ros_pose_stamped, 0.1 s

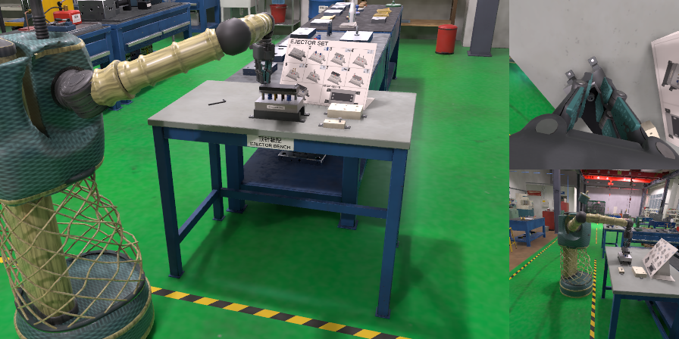R 839 -274 157, 2 6 -100, 95 -31 0, 18. Base. Camera -621 -1765 706, 62 66 -42, 72 -69 -3
pose: {position: {x: 0.8385, y: -0.2739, z: 0.1565}, orientation: {x: -0.810, y: -0.586, z: -0.024, w: 0.020}}
gripper: {position: 0.0179}
base: {forward: 0.0000, left: 0.0000, turn_left: 0.000}

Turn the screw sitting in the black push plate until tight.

pose: {position: {x: 0.8369, y: -0.2739, z: 0.1571}, orientation: {x: -0.772, y: -0.634, z: -0.023, w: 0.022}}
base: {forward: 0.0001, left: 0.0000, turn_left: 0.000}
